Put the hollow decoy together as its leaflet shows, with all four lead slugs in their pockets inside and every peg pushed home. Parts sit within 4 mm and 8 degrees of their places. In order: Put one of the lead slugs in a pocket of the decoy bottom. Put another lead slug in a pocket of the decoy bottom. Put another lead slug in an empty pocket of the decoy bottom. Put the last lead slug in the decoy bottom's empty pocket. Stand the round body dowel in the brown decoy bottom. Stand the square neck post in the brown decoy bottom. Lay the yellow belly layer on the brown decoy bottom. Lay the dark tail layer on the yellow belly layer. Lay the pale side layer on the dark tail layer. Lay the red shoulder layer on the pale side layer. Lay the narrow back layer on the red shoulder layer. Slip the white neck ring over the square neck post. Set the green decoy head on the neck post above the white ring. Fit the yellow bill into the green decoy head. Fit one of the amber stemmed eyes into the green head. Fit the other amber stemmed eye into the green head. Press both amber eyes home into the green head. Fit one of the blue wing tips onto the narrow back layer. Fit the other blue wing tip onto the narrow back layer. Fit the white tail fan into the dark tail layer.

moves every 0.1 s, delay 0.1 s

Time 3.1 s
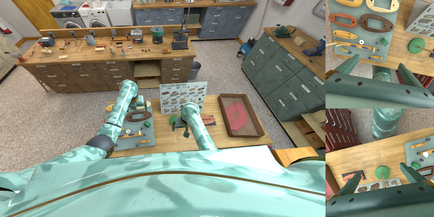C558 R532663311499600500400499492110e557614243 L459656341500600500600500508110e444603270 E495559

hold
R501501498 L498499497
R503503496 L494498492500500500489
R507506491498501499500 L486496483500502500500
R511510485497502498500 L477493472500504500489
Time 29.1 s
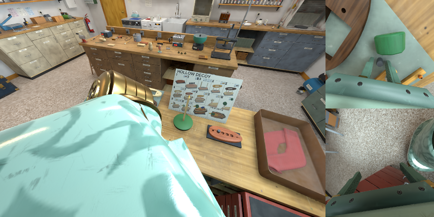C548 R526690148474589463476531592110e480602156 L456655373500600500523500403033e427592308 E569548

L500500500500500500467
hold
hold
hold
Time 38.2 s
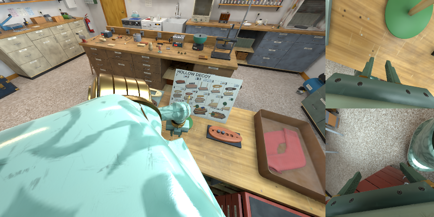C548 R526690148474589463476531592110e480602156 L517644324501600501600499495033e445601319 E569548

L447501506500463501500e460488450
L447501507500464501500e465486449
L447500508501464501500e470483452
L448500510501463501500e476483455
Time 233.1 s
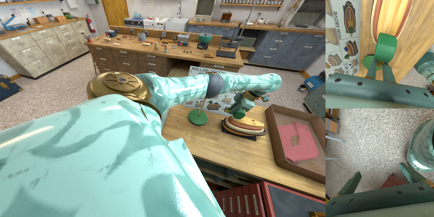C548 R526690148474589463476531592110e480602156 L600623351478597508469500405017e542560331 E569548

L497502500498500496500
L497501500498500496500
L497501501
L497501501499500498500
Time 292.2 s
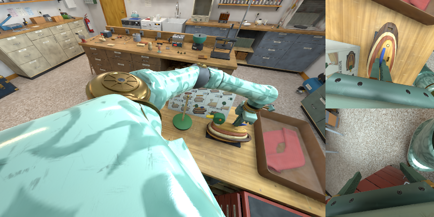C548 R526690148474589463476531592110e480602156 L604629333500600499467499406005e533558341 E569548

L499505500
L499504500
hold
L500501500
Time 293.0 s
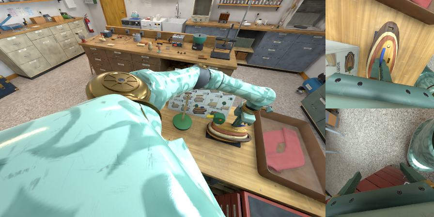C548 R526690148474589463476531592110e480602156 L604631333500600500467500406005e534558341 E569548

L500500500500500500508
hold
hold
L500498499
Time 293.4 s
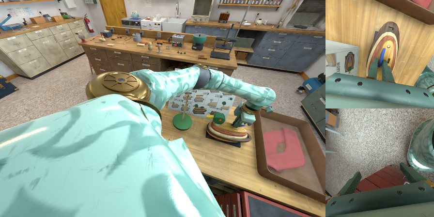C548 R526690148474589463476531592110e480602156 L604631333500600499467500406013e534558341 E569548

L500491500
L499481501
L496467504
L491457510500500500507
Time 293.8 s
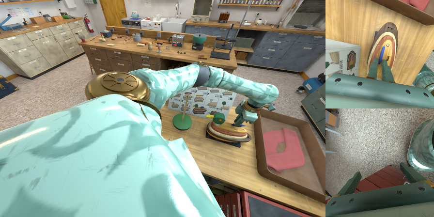C548 R526690148474589463476531592110e480602156 L604628334500600500467500406013e533556342 E569548

L478460524
L465470538
L457484548
L454496551
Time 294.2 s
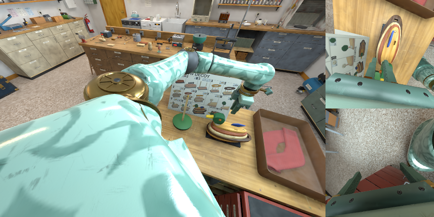C548 R526690148474589463476531592110e480602156 L593611346501600500467500406020e523548352 E569548

L453504550500499501500
L452508549
L450510547e455498513
L449510546e456496510
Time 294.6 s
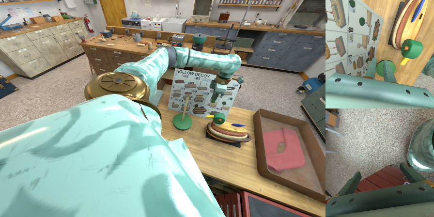C548 R526690148474589463476531592110e480602156 L573613367500600500467500405020e503548361 E569548

L447510543500499500500
L445511539
L442511534
L440511530
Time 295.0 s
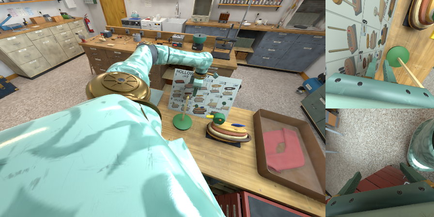C548 R526690148474589463476531592110e480602156 L550618385501600499468500405020e484547364 E569548

L437511526501499500500
L436511522
L435511516
L434512511
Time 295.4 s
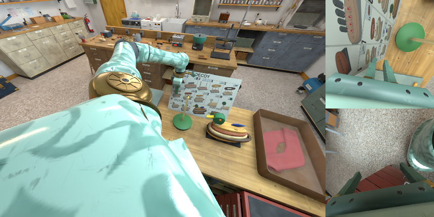C548 R526690148475589463476531592110e480602156 L523623396501600500469500405020e465544363 E569548

L433511506500499501500
L432511500e462485485
L433511494
L433511490
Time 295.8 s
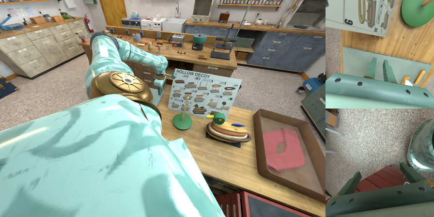C548 R526690148474589463476531592110e480602156 L497628398500600500470500405020e448537358 E569548

L433510486501499500500
L435510482e468487477
L436509478e469490475
L437509475e472492475
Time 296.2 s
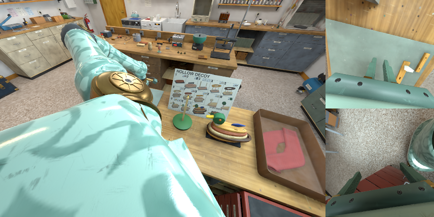C548 R526690148474589463476531592110e480602156 L469633392500600502471502404020e434530349 E569548

L438509473e473493473
L439509472e474495471
L441509472500499500500e475500470
L446509474e478504472
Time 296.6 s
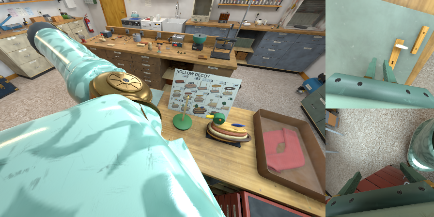C548 R526690148475589463476531592110e480602156 L439637379501600502471502404020e422527337 E569548

L457509479e483506477
L468509484e488507483
L480508490e492509489
L488507495
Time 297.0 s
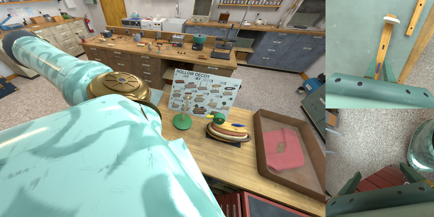C548 R526690148475589463476531592110e480602156 L422642371501600502471502404020e414529326 E569548

L494505497
L497502499
hold
hold
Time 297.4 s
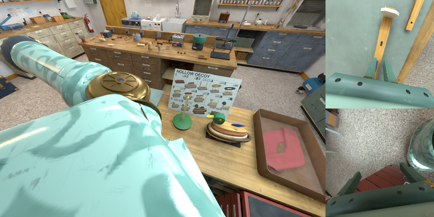C548 R526690148475589463476531592110e480602156 L419643370500600502471502404020e412532324 E569548

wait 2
B499501500
B495504500
B489509500
B483515500
